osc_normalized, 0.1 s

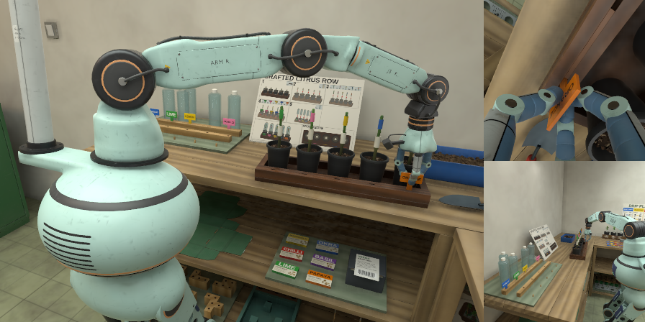R 365 -622 75, 3 -7 -100, 100 6 3, 0, tips 0 -10 146, 5 4 145, -5 5 146. Base. Camera -594 -481 474, 86 33 -39, 36 -93 2

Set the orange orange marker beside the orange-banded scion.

[-0.001, 0.001, -0.016, 0.000, 0.000, 0.000, 0.78, 0.000, 0.000, 0.000, 0.000, 0.000, 0.000, 0.000, 0.000, 0.000, 0.000, 0.000, 0.000]
